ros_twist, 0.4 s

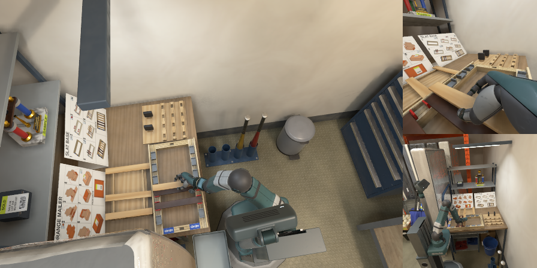R 314 478 81, -18 72 -67, 97 23 -2, 20, tips 17 23 124, 16 71 125, 6 45 63. Base. Camera -80 342 1640, 40 -3 -91, -15 -99 -3

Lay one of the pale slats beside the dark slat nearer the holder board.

twist: {linear: {x: 0.000, y: 0.000, z: 0.000}, angular: {x: 0.00, y: 0.00, z: 0.00}}
gripper: {position: 0.005}
thumb: {thumb_x: -0.003, thumb_y: 0.000, thumb_z: 0.000}
index: {index_x: 0.000, index_y: 0.000, index_z: 0.000}
middle: {middle_x: 0.000, middle_y: 0.000, middle_z: 0.000}
cmd_vel: {linear: {x: 0.145, y: 0.000}, angular: {z: 0.001}}
